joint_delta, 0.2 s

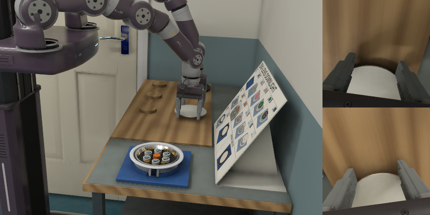R joints -35 80 15 38 -1 48 -50, 498 114 33, 0 -2 -100, -100 8 0, 69. L joints 7 62 25 66 -2 27 -100, 509 248 34, -1 2 -100, 100 -8 -1, 69. Torso joints 813. Base. Camera 543 -1175 553, -11 93 -36, 99 13 4

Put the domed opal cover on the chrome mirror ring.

R504459523533515477485499 L488475507522525495499499 B500500500
